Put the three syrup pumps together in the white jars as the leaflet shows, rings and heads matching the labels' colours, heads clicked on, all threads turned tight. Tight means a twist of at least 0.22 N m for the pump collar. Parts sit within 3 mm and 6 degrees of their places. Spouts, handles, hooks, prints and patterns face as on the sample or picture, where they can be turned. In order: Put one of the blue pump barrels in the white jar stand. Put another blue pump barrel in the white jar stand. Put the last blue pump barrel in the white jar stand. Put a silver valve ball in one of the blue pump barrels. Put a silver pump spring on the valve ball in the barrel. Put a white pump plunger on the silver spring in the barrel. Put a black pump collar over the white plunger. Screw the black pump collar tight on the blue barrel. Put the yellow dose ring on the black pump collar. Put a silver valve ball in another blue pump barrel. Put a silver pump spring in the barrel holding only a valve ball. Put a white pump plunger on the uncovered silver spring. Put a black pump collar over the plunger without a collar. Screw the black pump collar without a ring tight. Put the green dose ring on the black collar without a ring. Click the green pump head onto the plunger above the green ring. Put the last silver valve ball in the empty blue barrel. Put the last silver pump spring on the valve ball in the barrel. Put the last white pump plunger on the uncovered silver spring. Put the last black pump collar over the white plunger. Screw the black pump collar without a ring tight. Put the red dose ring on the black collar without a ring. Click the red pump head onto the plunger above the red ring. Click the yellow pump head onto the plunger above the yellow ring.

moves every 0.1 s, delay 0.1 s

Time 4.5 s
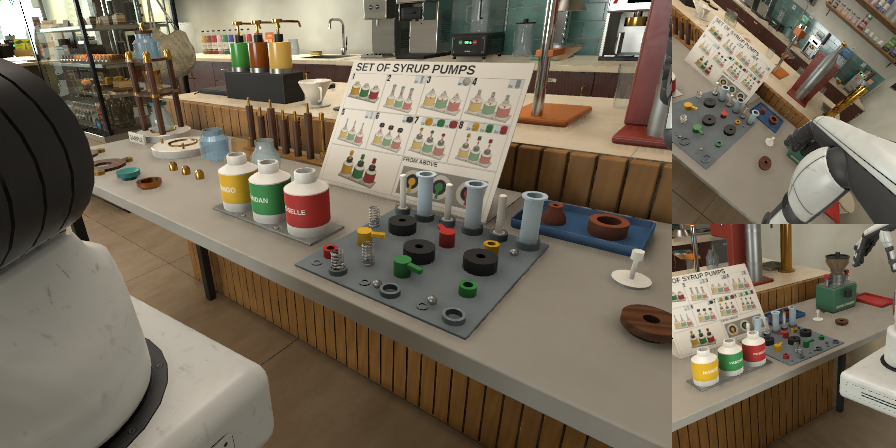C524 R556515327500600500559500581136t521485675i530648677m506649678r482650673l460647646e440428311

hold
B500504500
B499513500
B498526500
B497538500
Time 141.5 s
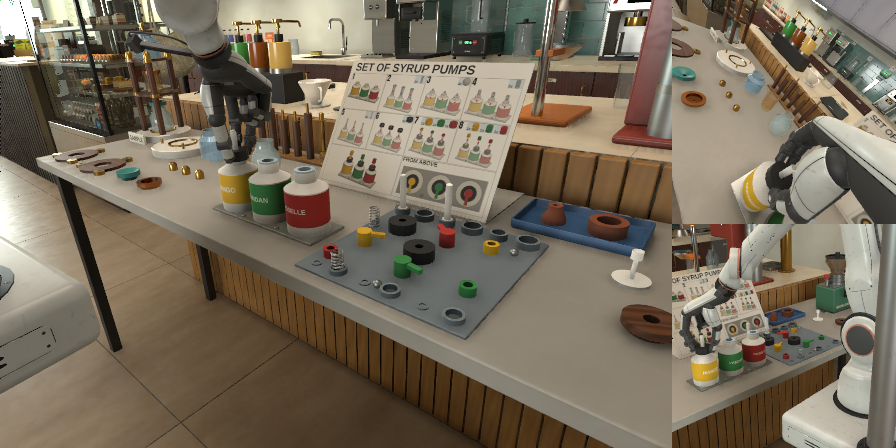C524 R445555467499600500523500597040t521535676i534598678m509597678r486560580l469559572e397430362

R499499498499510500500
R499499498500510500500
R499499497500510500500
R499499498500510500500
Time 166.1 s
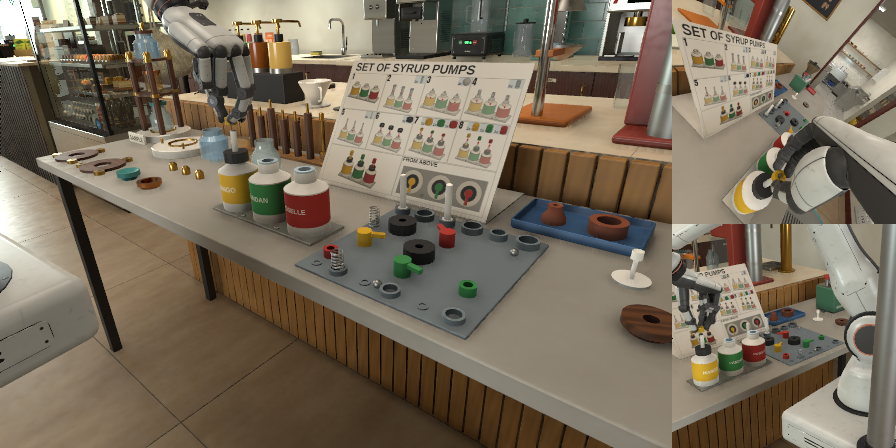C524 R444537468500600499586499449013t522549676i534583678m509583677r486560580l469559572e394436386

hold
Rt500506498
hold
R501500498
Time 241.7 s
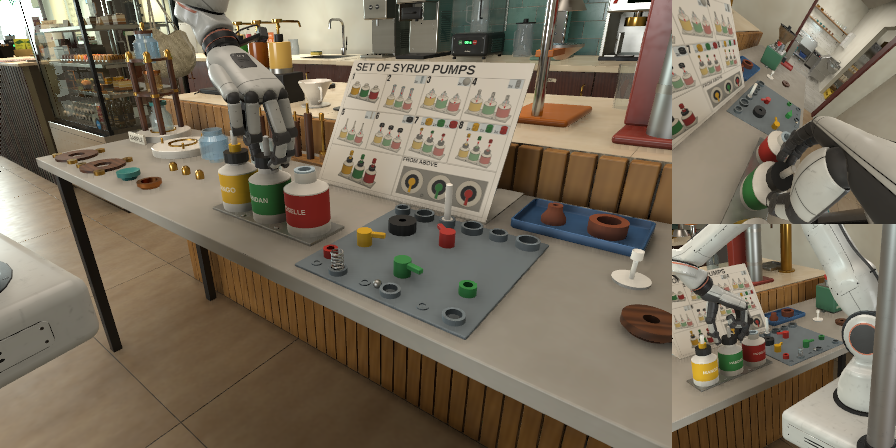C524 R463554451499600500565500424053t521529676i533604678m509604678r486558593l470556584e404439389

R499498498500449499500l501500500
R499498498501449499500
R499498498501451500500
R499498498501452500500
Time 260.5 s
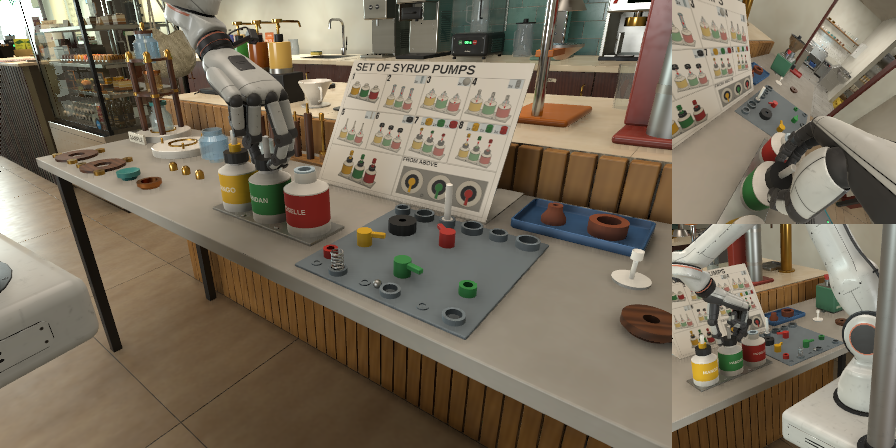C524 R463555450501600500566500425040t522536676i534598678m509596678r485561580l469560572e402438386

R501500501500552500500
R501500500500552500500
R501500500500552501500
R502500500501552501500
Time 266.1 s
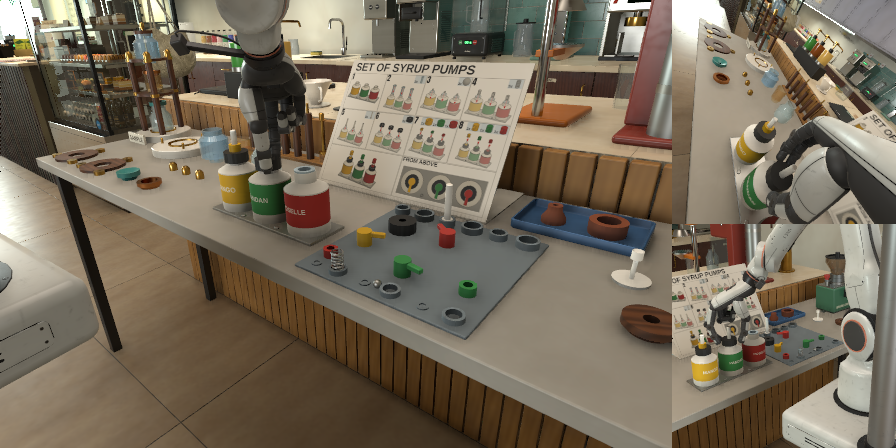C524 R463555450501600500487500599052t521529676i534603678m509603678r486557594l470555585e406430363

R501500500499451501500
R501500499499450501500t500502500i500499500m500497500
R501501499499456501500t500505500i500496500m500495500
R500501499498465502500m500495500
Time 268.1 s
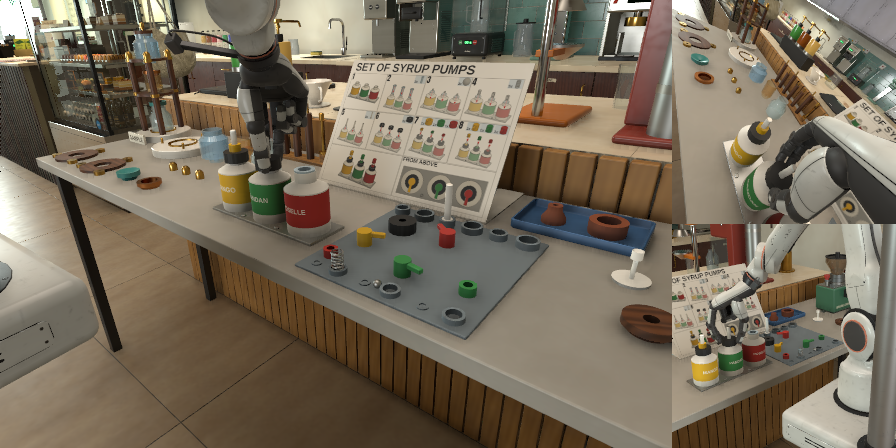C524 R463555450498600500515500599040t521536676i533598678m509597678r486558581l469558573e404430362

R498499498500517498500
R499500498499511499500t503514497r500502498l500501499
R499500499499509499500
R499500498500509499500
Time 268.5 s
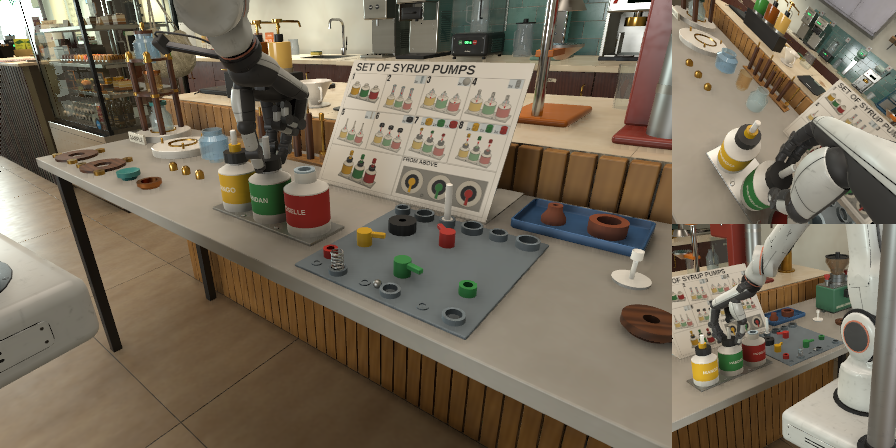C524 R463555450499600500539500592040t521536676i533598678m509597678r486560580l469559572e399428359

R498499498500508500500
R499500499499508500500
R499500499499509500500
R498499498500509500500
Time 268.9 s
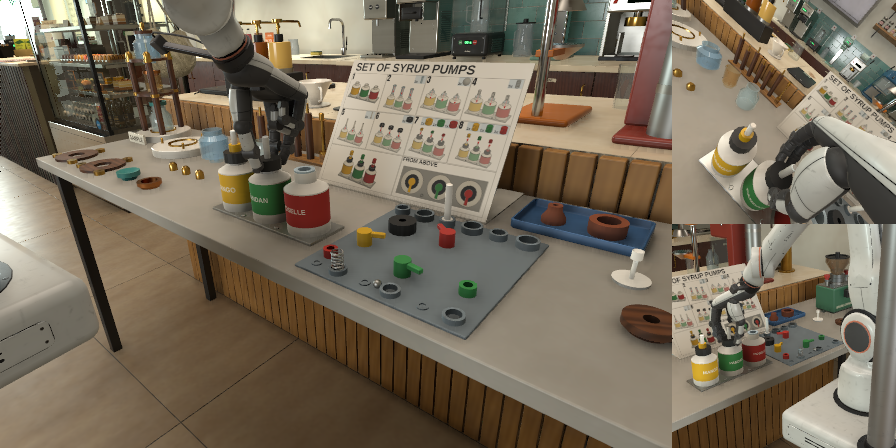C524 R463555450500600500549500587040t522536676i534598678m509597678r486561579l469560572e397428358

R499500498500509500500
R499500499499508500500
R498499499499508500500
R498500499500509500500
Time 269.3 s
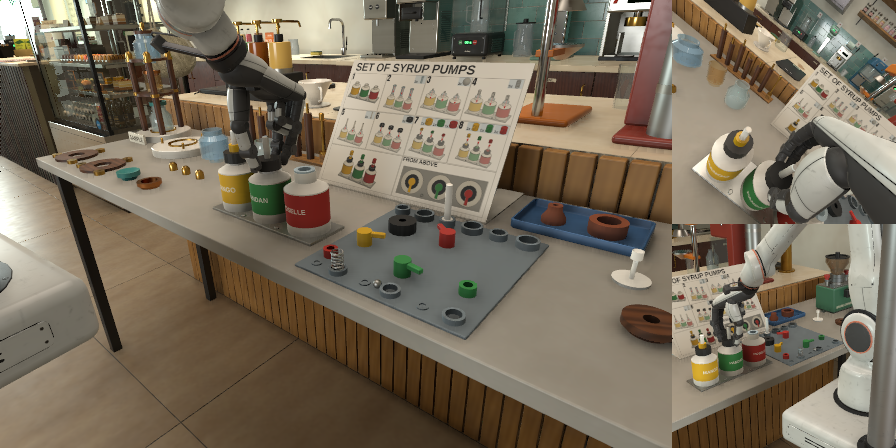C524 R463555450500600500560500580040t522536676i534599678m509597678r486561579l469560572e396428357

R498500499500510500500
R498499499500510500500
R499500499500510500500
R498500499499509500500
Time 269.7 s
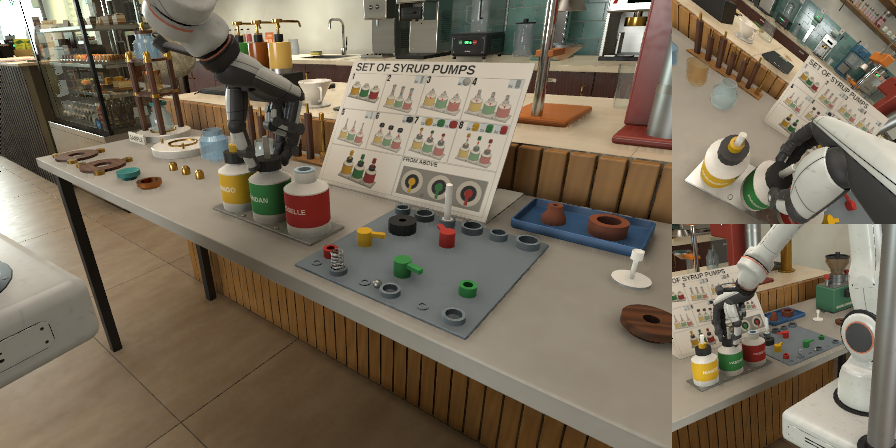C524 R463555450500600501572500569040t521536676i534599678m509597678r486561579l469560572e395428357

R498499499499510500500
R499500499500510500500
R499500499500510500500
R499499500499510500500
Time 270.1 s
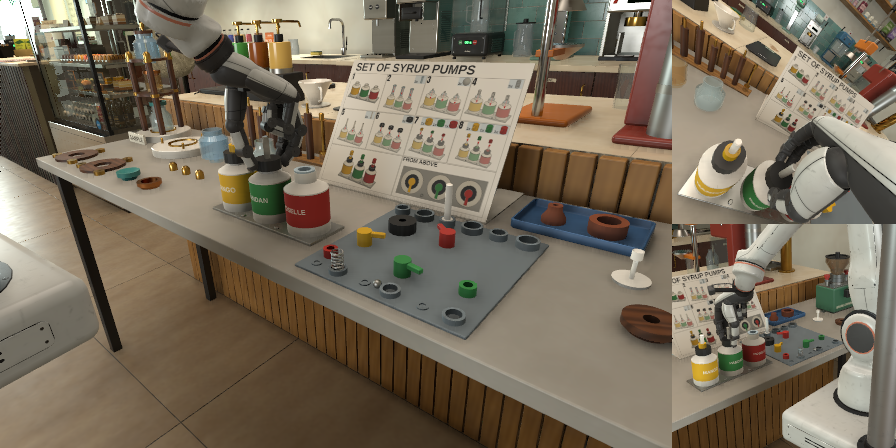C524 R463555450500600500581500558040t522536676i534599678m509597678r486561579l469560572e394428358

R499499500499509500500
R499499500500510500500
R499499500500521500500
R499499500500536500500
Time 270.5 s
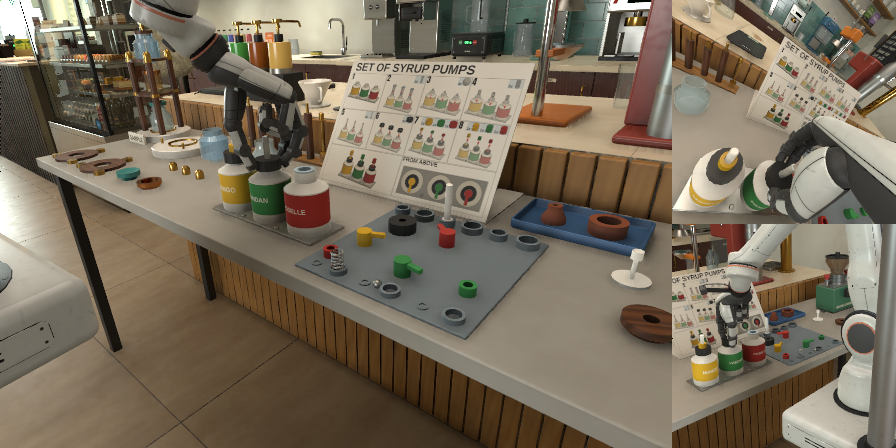C524 R463555450500600500590500543040t522536676i534599678m509597678r486561579l469560572e394428359

R499499501500546500500
R499499501499549500500
R500499501499550500500
R500499501499552501500t500514497i500493498m499492497
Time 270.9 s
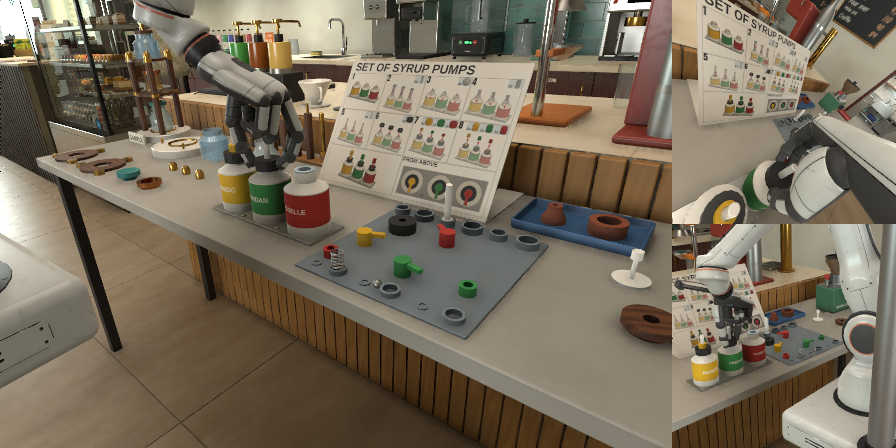C524 R463555450501600501597500476040t522536676i533598678m509597678r486561579l469560572e397431372

R500499501500552501500
R500499501500552501500
R501499500499552501500
R501499500499551501500
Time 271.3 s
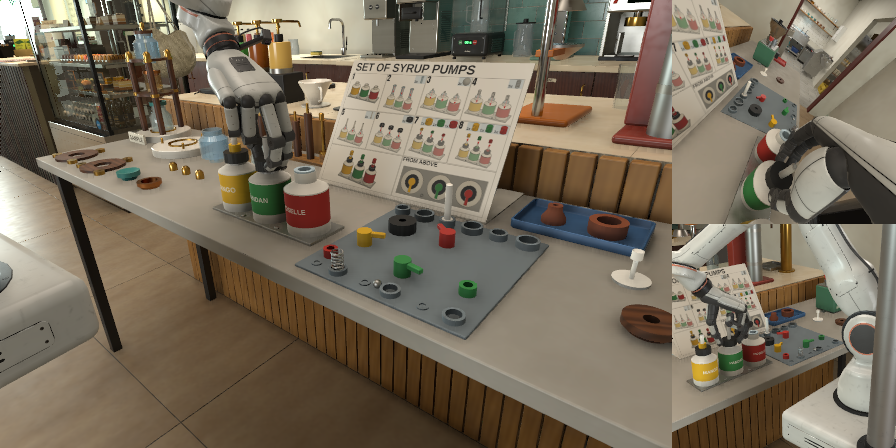C524 R463555451501600500551500414040t520536676i534598678m509597678r486561579l469560572e404440390

R501499500500552501500t505514497
R501500500501553501500t509514497i498495499
R502500499501554501500
R501500499501553501500
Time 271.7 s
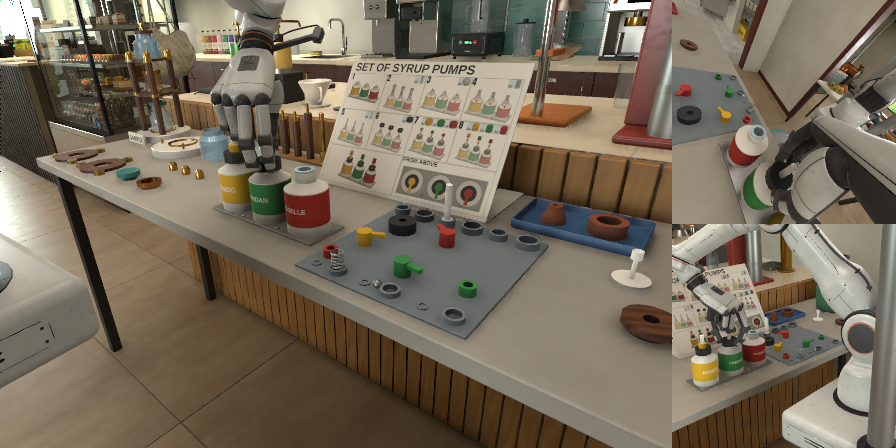C524 R463555451501600500475500403039t516537676i534598678m509597678r486561579l469560572e416452401

R503499498501548500500t512512498i498493499
R504499497501541500500
R504499497501529501500
R503499497501514501500t512513497i499492498
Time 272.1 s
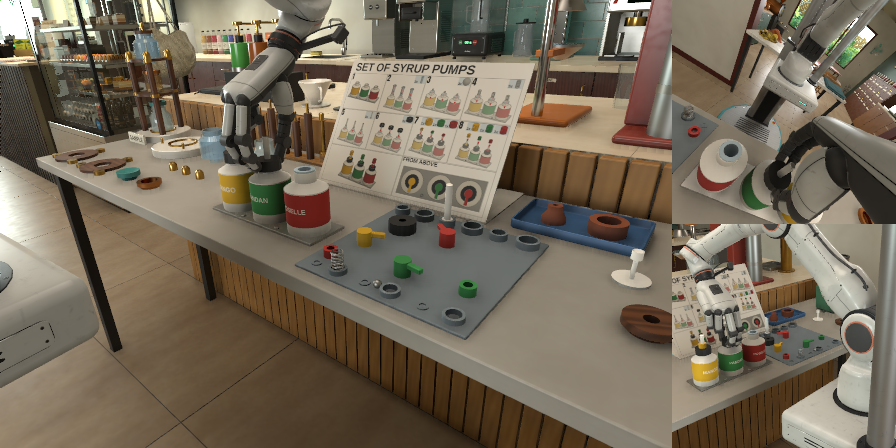C524 R463555451501600499421500438038t516537676i534598678m508595677r486561579l469560572e426456399

hold
R500499499500500500500
hold
hold
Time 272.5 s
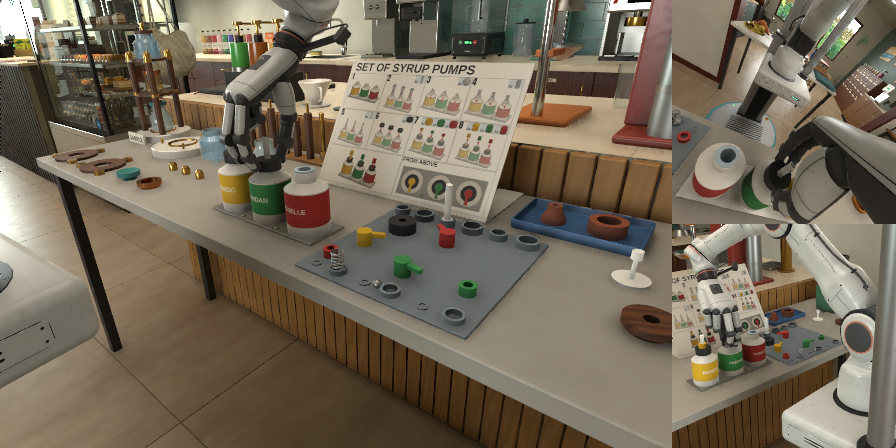C524 R462555452500600499418499442038t517537676i535598678m508594677r486561579l469560572e427457399

Rt513514498m500495499
hold
R500499499500500500500
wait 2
Ri497490498m500497499
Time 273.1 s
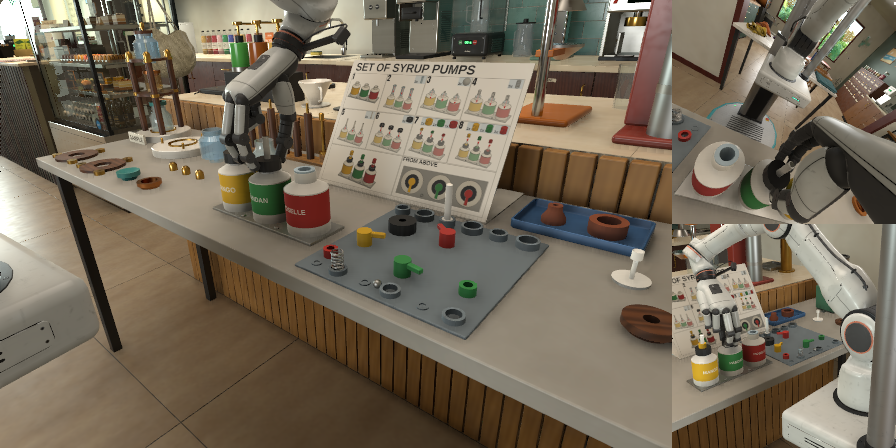C524 R462555452500600499419499441038t519537676i535599678m509594677r486561579l469560572e427457399

Rt510513497
Rt505506499i499495499m500499499
Rt499500500i501500500m500501500
Rt500499500i501501500
Rt501499500i500502500m500502500
Rt501498500i500502500m500503500
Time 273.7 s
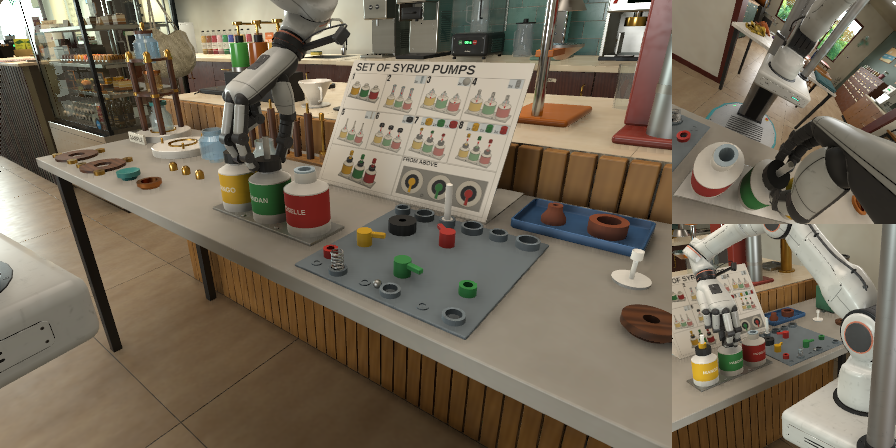C524 R462555452500600499419499442041t517535676i535600678m509594677r486561579l469560572e427457399

Rt501497500i500503500m500504500
Rt502494500i500504500m500508500r500499502l500499502
Rt502496500i499502500r501497509l500497507
Rt502498500i499500500r501498507l501495507
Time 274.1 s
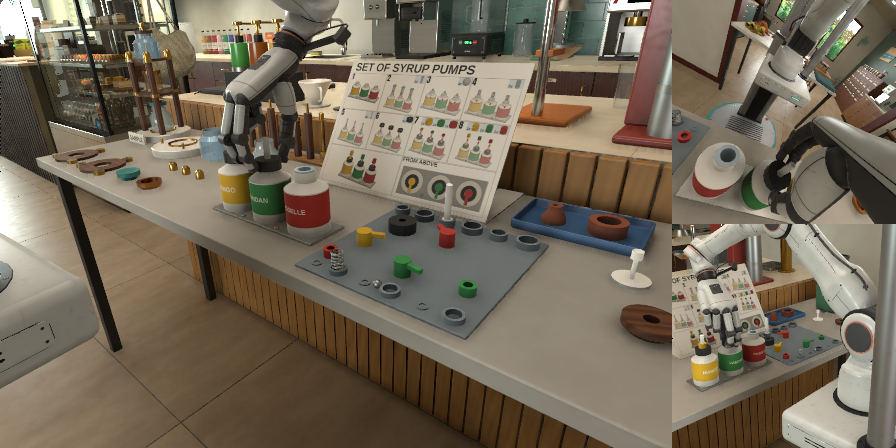C524 R462555452500600499418499442049t519531676i535604678m509600677r486560580l469559572e427457399

Rr500499504l501498507
R500494499t501498500i500501500m500502500r499500503
R500485498500501500500l501501504
R500475498r500500503
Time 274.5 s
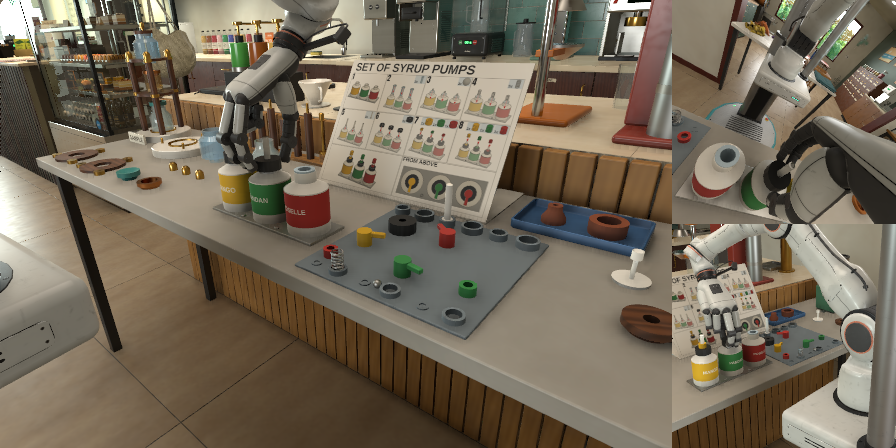C524 R462555452500600499418499442054t521529676i534604678m509604677r486558587l469556581e427457399

R500470499r500500503l501500502
R498472501500499500500r500500503l500499502
R495479503500498500500r500500503
R491487507500492500500r500499502
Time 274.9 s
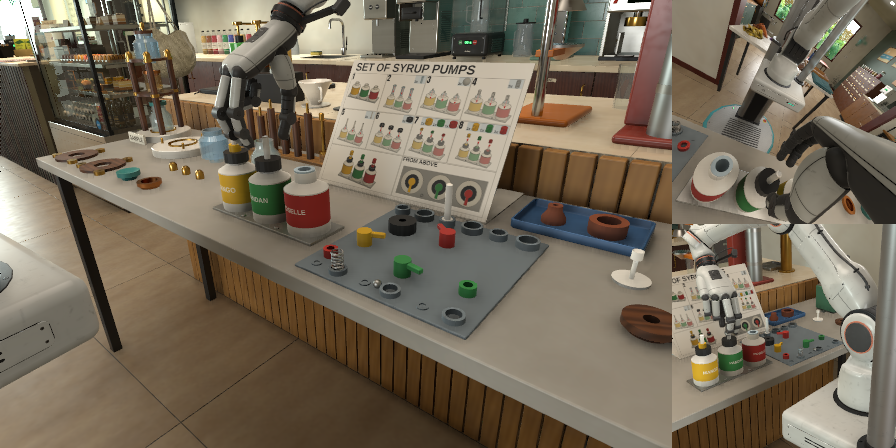C524 R463544452500600499418499443056t521528676i534606678m509606677r486558591l470556584e426454396

R487493511500484500500
R484498513500476500500
R485500513500470500500
R486501512500468499500
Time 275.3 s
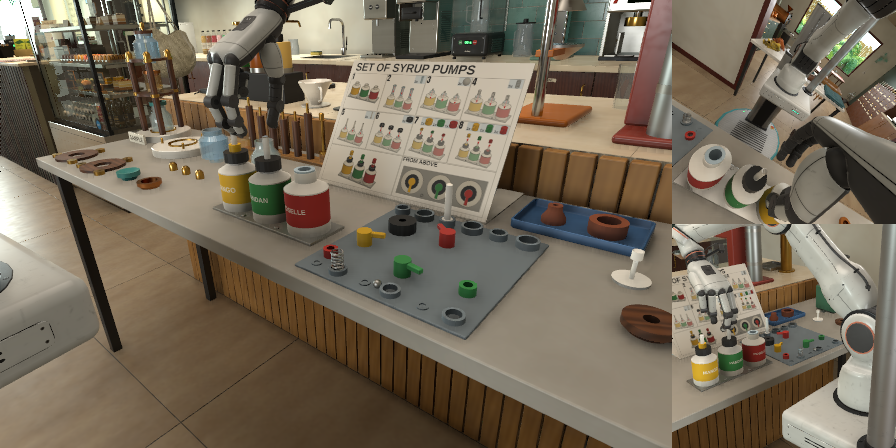C524 R457539456500600500433500426056t521528676i534606678m509606677r486557594l469555585e421454399

R487502511500468499500
R487503511499468500500
R487504510499468500500
R487507510500470500500
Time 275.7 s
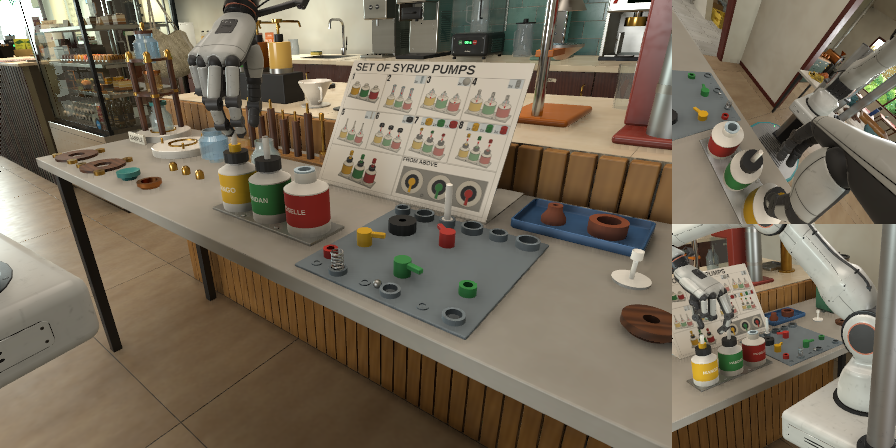C524 R451541461500600500477500403056t521528676i534606678m509606677r486557594l469555585e413453403

R487509510501473500500
R489511509500479500500
R492513506500488499500
R496511503501495499500
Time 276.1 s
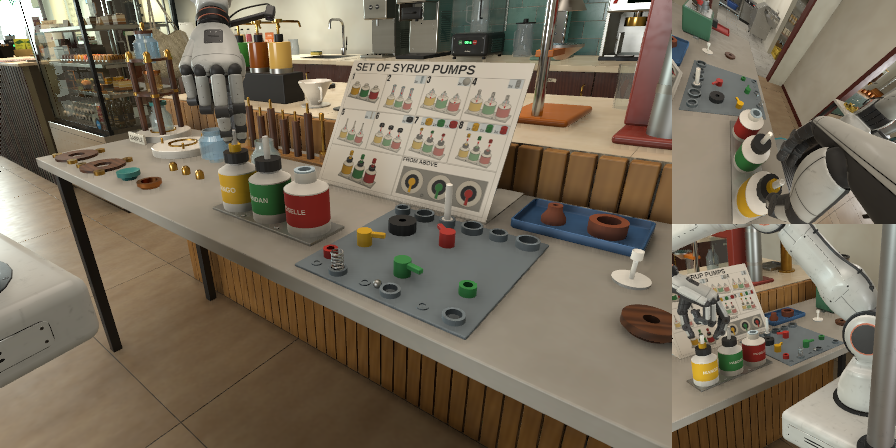C524 R446545466499600500517500402057t521528676i534606678m509606677r486557594l469555585e405451404

R498504500501498500500
R500499499
hold
hold
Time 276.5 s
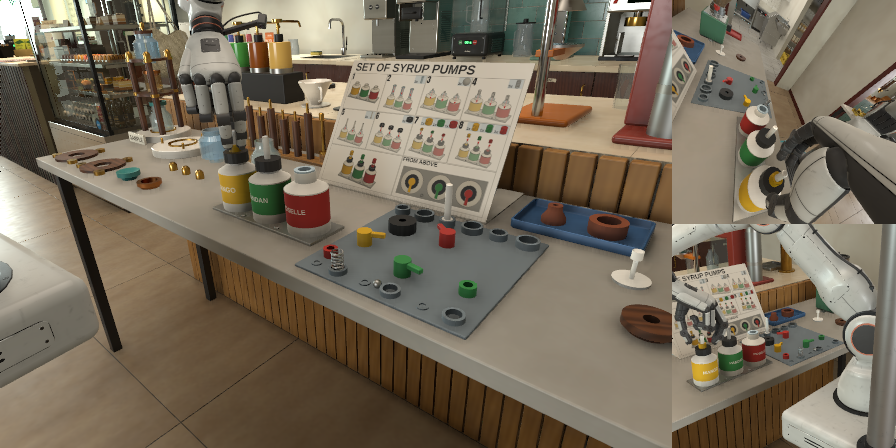C524 R445548467500600500523500403057t521528676i534606678m509606677r486557594l469555585e404451404

hold
hold
R501499498
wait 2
R500500499
R499506499
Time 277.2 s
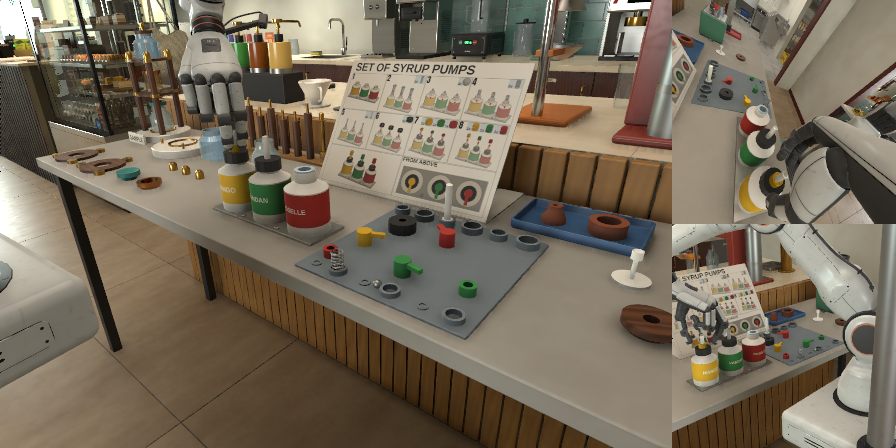C524 R445548467500600500522500403057t521528676i534606678m509606677r486557594l469555585e404451404

R499512499
R499515499
R500513499500500500500
R500508498
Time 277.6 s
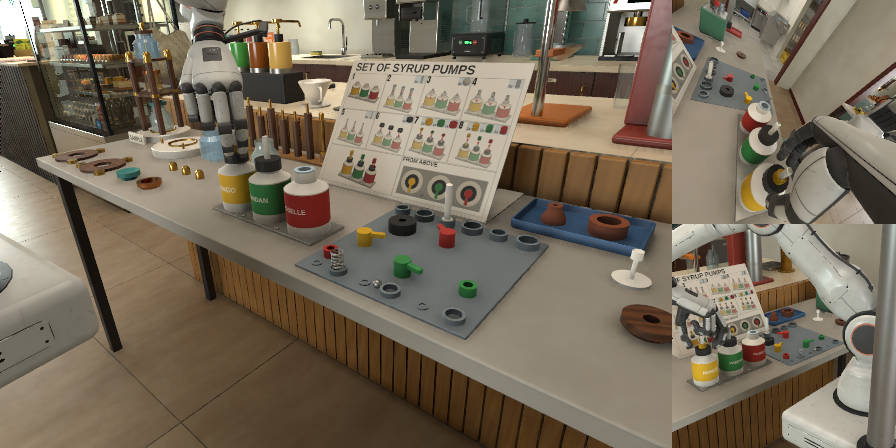C524 R445552467500600500522500403057t521528676i534606678m509606677r486557594l469555585e404452405

hold
hold
Rt500502501i500497500m500498501
Rt500504501i500494500m500496501
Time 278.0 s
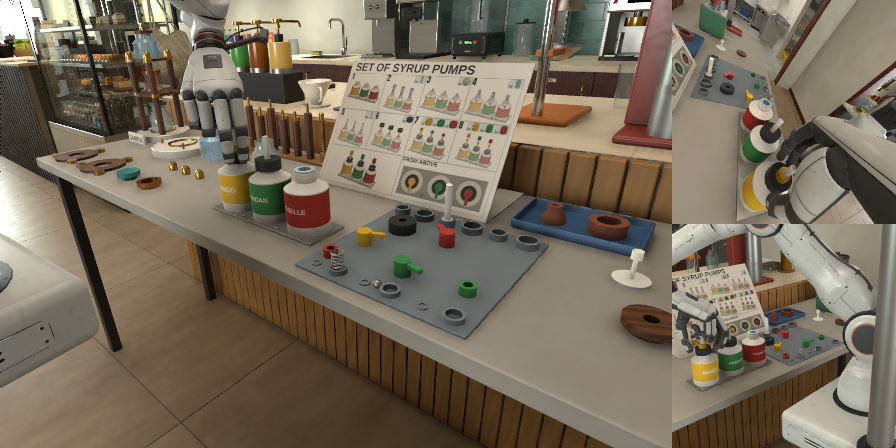C524 R445555467500600500522500403057t521528676i534606678m509606677r486557594l469555585e404452406

Rt500505500m500496500
R500499499t500506500i500494500m500494500
Rt500506500i500494500m500495500
Rt500500499i500494500m500495500
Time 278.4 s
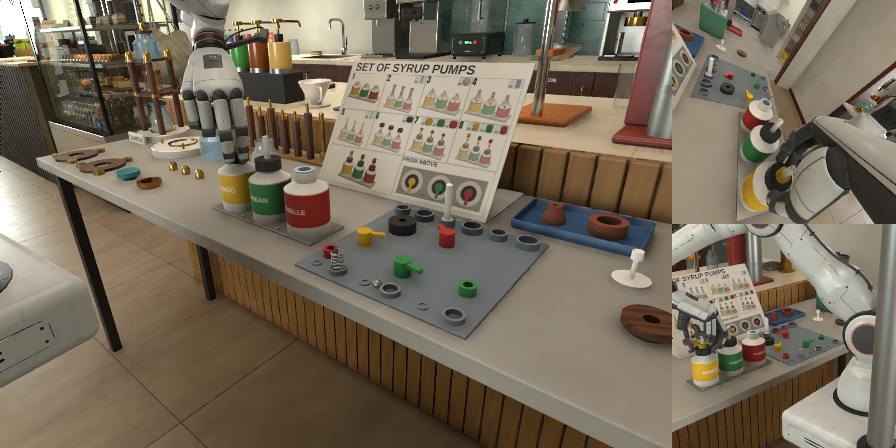C524 R445555467500600500522500403046t521532677i534599678m509601678r486557594l469555585e404452406

Ri499500500m500494500
Rt500506499i499497499m500498499
Rt501513498i499495498m500497498r500501497l501501497
Rt501518497i499492498m500495497r500500496l501501496
Rt502517497i499491498m500493498r500500496
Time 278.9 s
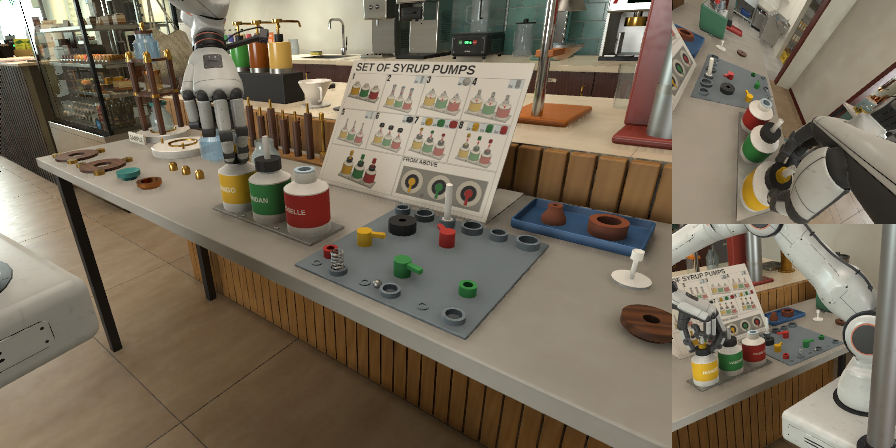C524 R445555467500600500522500403042t521534677i534597678m509597678r486557593l470555584e405452406

R500499499500504500500r500500496l501501496
R500499499500508500500r500500496
R500499498500512500500r500501496l501501497
R500499498500515500500r500501496l500501497
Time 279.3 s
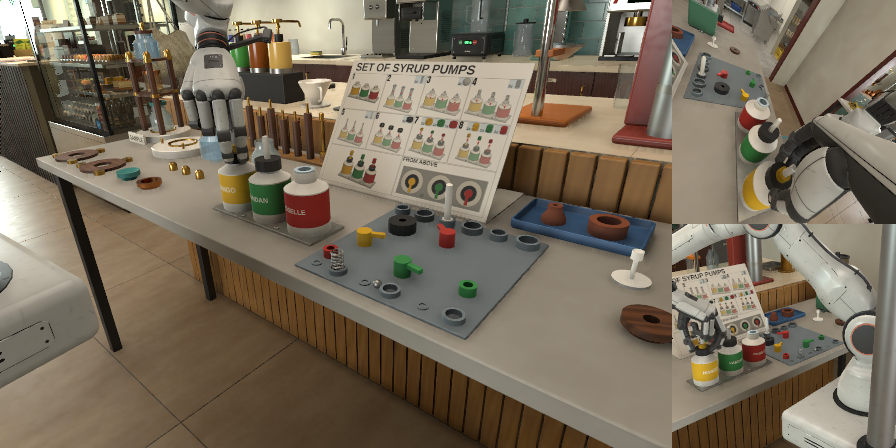C524 R445555467500600500515500401040t520535677i534597678m509597678r486557587l470557578e405453407

R500499498500516501500
R499499498500517501500t506516496r499501496l500501497
R498499498500517500500
R499499499500517500500t508516497r499501497l500501497
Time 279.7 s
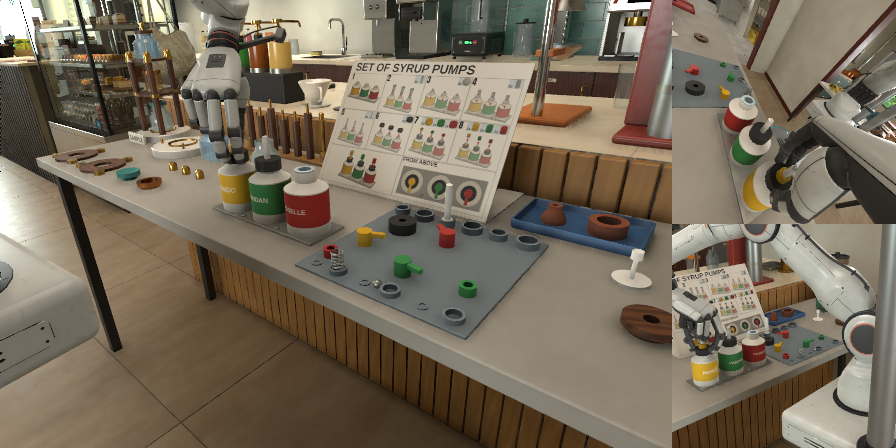C524 R445555467500600499491499400040t517535676i535596678m509597678r486559582l470558575e409457409

R500499499501517501500
R500499498501517501500t511516497r500502498
R501499498500517500500
R502499498500517500500
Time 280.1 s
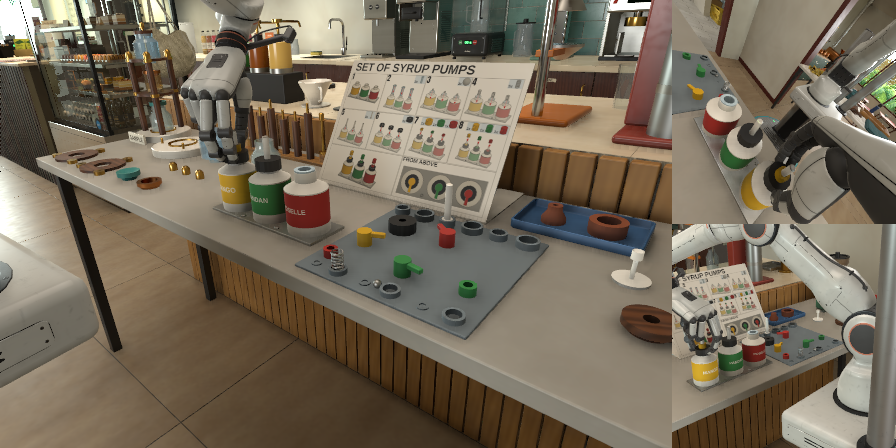C524 R444555467500600500468500405039t515536676i535597678m509595678r486560580l469559572e412459409

R501499498501517500500t513516497i497490498
R500499498501518500500
R500499499500517500500
R501499498500516500500
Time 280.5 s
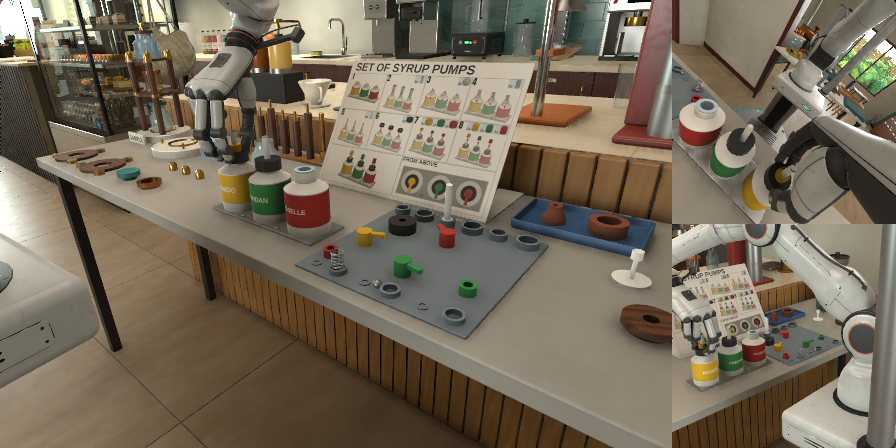C524 R444555467500600500445500416039t519535676i534596678m509596678r486560579l469559572e416460409

R502499498501510501500
R502499497
hold
hold
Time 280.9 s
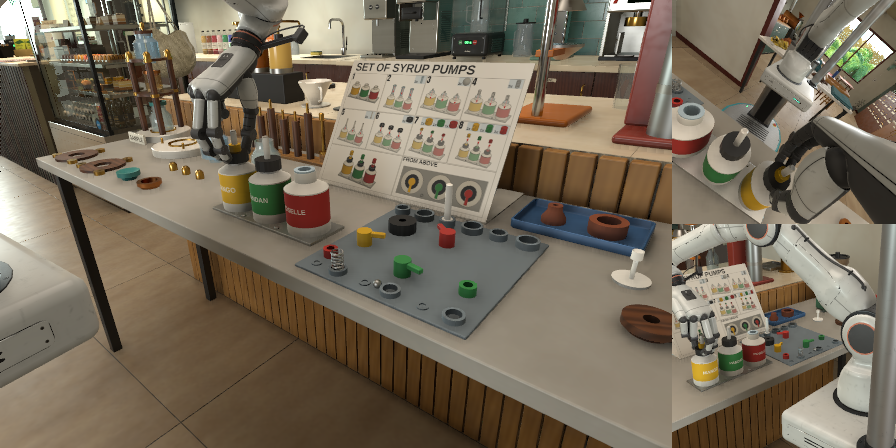C524 R444555467499600500437499423039t518535676i534596678m509595678r486560579l469559572e418460408

R500499499500500500500
hold
hold
hold
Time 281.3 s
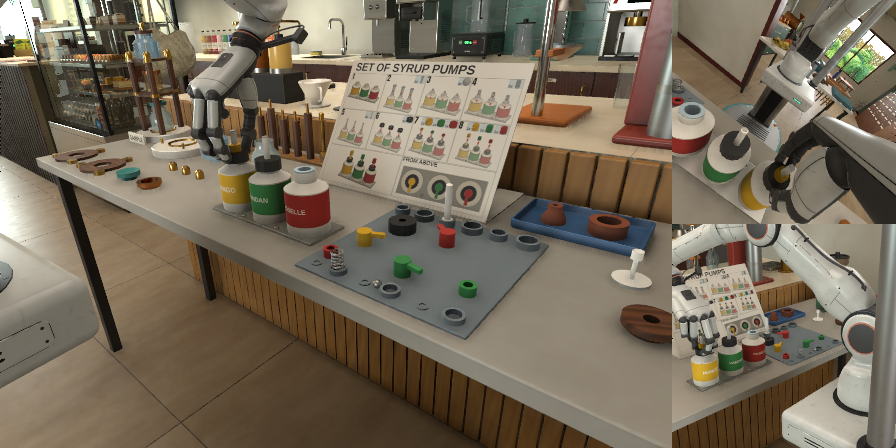C524 R444555467499600500437499422039t518535676i534597678m509594677r486560579l469559572e417460408

R500499499500500500500
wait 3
Rt510515497m499497498
Rt505507499i499495499m500498499
Rt500499500i500501500m501500500
Rm501501501
Rt500498500i500502500m500502500
